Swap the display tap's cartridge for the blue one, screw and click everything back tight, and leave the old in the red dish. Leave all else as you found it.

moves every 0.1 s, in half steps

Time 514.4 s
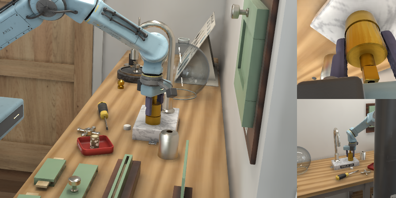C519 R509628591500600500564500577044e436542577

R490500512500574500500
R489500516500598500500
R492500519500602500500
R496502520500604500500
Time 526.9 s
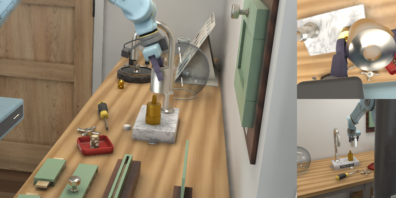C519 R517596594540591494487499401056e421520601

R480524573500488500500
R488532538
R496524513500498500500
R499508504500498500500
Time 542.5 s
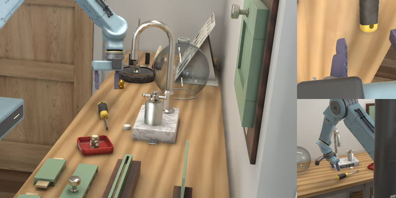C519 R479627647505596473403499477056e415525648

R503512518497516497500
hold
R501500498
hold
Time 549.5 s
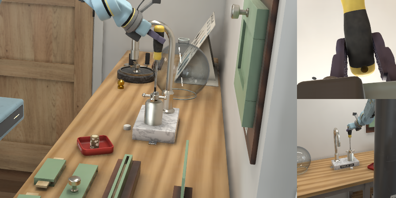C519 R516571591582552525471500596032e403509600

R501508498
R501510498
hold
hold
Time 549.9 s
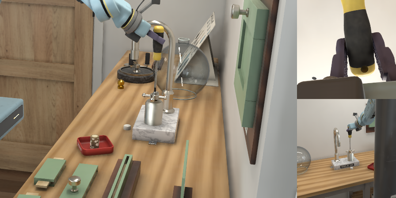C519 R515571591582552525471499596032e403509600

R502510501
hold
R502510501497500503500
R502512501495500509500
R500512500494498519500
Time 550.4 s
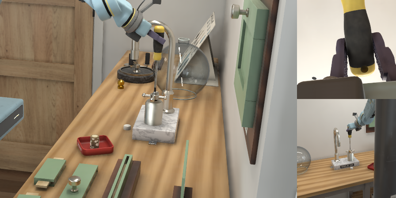C519 R516571591580554524471500596032e403509600

R498514499491498529500e519508529
R498514499490500534500e526510539
R498514501488500538500e531514536
R498514499488500540500e535518529
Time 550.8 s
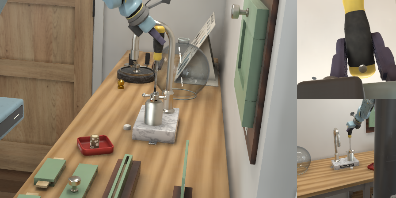C519 R515572591566573521471499596032e407511606

R496514499487500542500
R497514497485500542500
R495514494485500542500
R495514494483502541500
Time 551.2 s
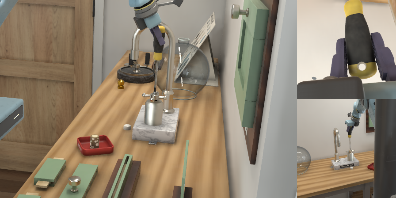C519 R515572591543589515471498596032e415516611

R495512494483500543500
R495512494483500543500
R495512494483500541500
R495512494483500541500
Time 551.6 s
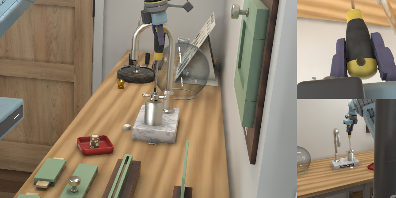C519 R514573591521597508471498596032e426524612

R495512494483500541500
R495512494484500539500
hold
R499510496493500508500
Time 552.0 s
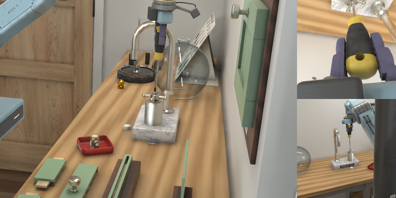C519 R514573591499600502471498596031e436534611

R497510495495500503500
hold
hold
R492510500496528499500
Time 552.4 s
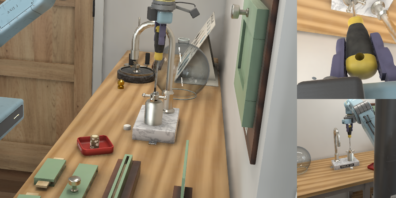C519 R514573591500600502474498596031e436534611

R487510502499554498500
R491510503499540498500
hold
R502510501499502502500
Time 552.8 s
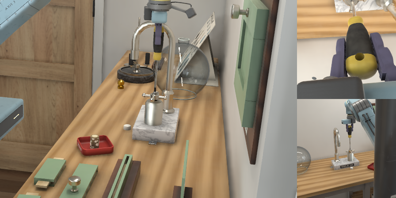C519 R512573591503600501496499600031e433530614

hold
hold
R502500501
R504490501499494502500
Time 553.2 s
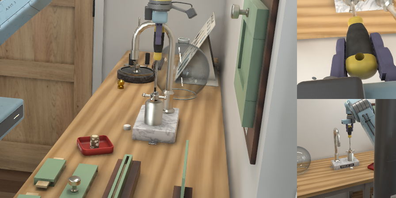C519 R512572591502600501496499600031e433531614

R506488502500458500500
R510492501501418498500
R514496502500400500500
R515498505500398500500
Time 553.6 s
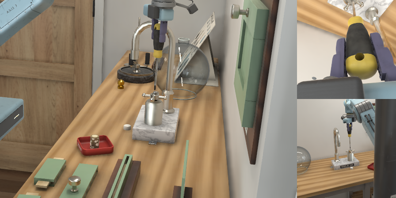C519 R515571592501600501440499580031e435533610

R512500508500400500500
R510500509500398500500
R509500511502398501500
R507500512502398501500
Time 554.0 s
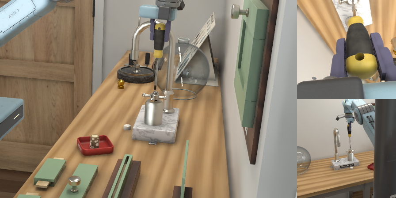C519 R517571594499600502401499515031e438536606

R504500516501398498500
R501500517501396498500
R497500516500392500500
R493502515500390500500
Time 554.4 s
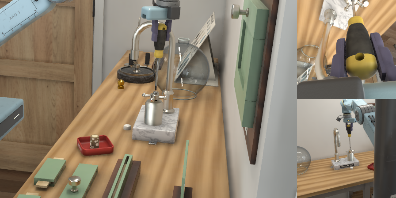C519 R517571597498600501421499439031e438536605

R490500514500390500500
R486498511500388500500
R487500509501386498500
R485500508501386498500
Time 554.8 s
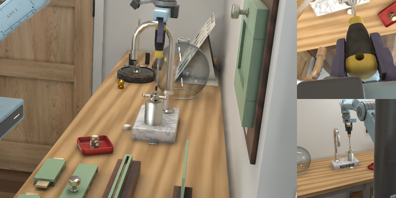C519 R514571599498600500484499401031e435532604

R482498503500388500500
R484500499500388500500
R485500495501388498500
R486498492501390498500
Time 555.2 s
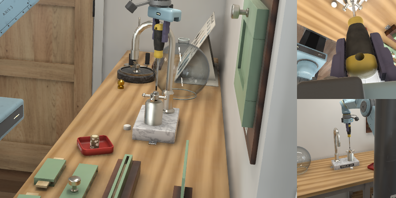C519 R510571599499600498572499430031e430528601

R486498490500394500500
R491502489500396500500
R493502488500400500500
R495500490500434500500
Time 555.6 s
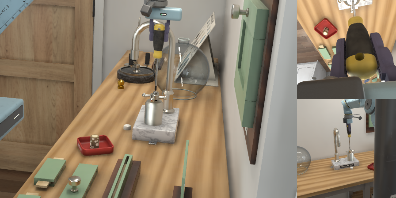C519 R508572596500600498600500498031e427525597

R499500496501476498500
hold
R500500500500500500500
hold
R500502500
R498508499
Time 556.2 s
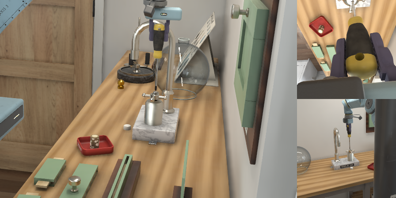C519 R508572596501600498600499503031e426525596

R498512499
R500512500500502500500
R505512506500534500500
R507512511502576501500
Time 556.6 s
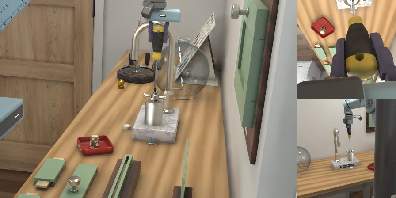C519 R508573596501600498600499492031e426525596

R513512512502598501500
R515512513500604500500
R516512509500604500500
R517512505501604498500
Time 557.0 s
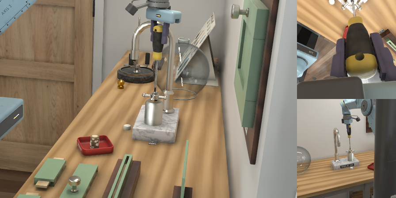C519 R510573599499600498567499426031e429527601

R520512502501604498500
R521512500498604499500
R520512498498604499500
R519512493498604499500
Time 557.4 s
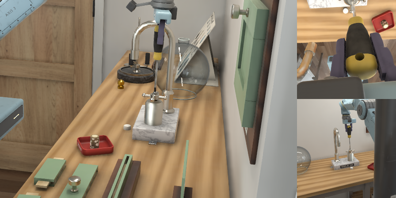C519 R513573600498600500495499400031e433531605

R517512491498604499500
R516512488498602499500
R512512489498570499500
R506512493
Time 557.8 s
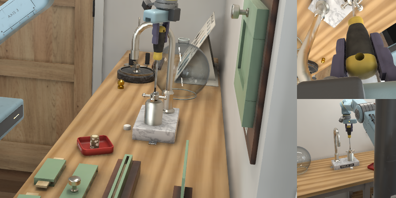C519 R516573598498600501436500423031e437535606

hold
R503512497498502499500
hold
R503512497498502499500
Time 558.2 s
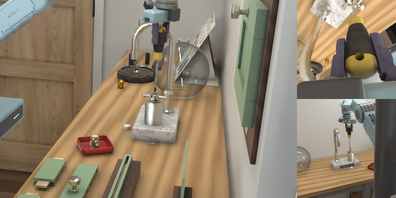C519 R516573598498600501431500427031e437534606

R506512493498534499500
R509510490498576501500
R510510486498600501500
R507510485500606500500
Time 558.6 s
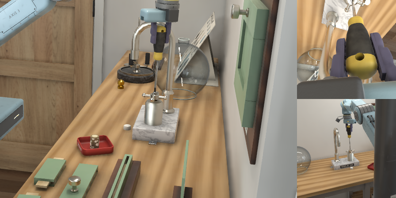C519 R517573596498600501406499466031e438536607

R501510484500606500500
R498510485500604500500e497492503
R496510486499604502500e493492504
R494510486499606502500
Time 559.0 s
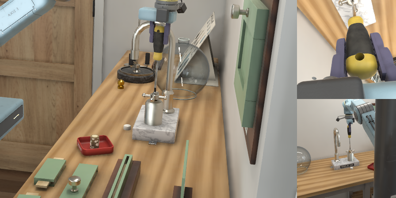C519 R516573593500600502410499543031e437535608

R493510489499604502500
R490510493500604500500
R487510496500604500500
R488510498499602502500
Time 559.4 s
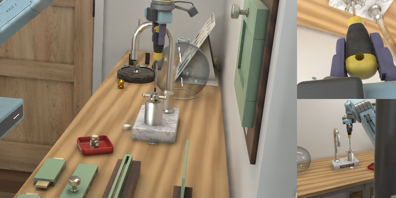C519 R513573591502600501466499594031e434532612

R494510500499570502500
R498510501500528500500
hold
hold
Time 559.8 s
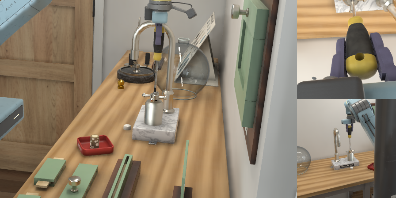C519 R512573591502600501496499600031e433531614

R502500501
R502490501500494500500
R506488500500458500500
R513492500500418500500
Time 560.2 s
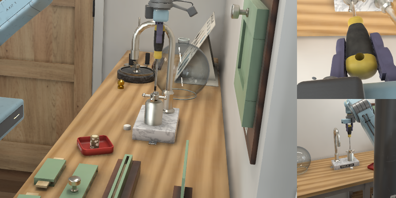C519 R513571591502600501483500599031e434532613

R516498503502400501500
R515500507501398498500
R512500508501400498500
R509500511500400500500
